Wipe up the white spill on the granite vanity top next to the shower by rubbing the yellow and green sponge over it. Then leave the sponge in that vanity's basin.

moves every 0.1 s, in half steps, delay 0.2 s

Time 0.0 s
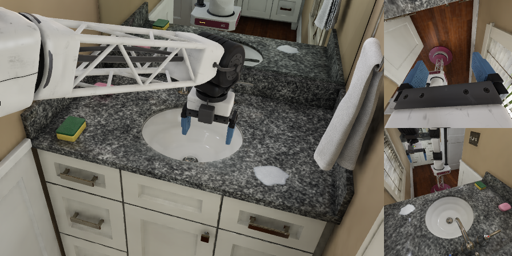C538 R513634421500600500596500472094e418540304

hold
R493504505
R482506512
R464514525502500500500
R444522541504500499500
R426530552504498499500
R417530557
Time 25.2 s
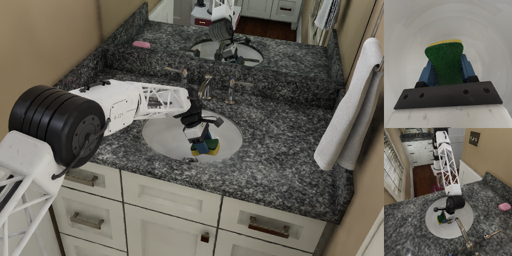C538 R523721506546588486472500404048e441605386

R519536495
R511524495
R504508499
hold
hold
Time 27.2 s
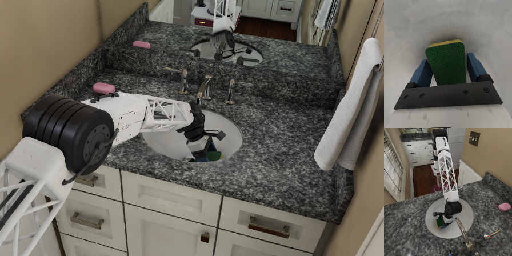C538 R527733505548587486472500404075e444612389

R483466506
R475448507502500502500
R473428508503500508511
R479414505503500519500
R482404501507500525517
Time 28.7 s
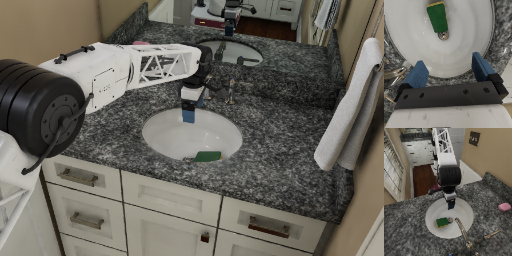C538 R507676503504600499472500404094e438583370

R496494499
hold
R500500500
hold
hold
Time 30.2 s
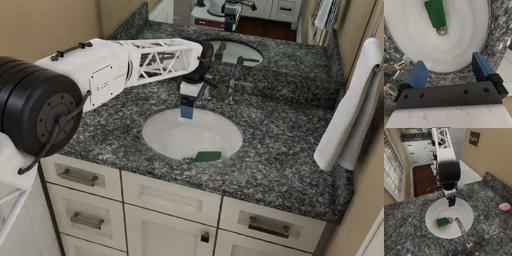C538 R506673502500600500472500404094e438581368

hold
hold
hold
hold
hold
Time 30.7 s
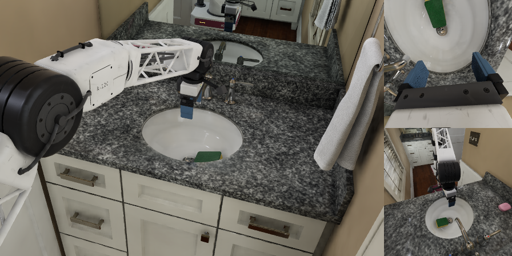C538 R506673502500600500472500404094e438581368

done
